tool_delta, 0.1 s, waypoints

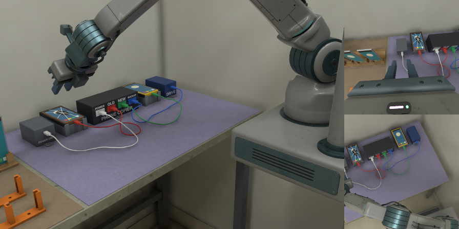R -308 317 968, -54 68 49, 68 0 74, 28. Camera 537, -1 38 92, 100 2 0

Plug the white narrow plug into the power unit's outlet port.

done
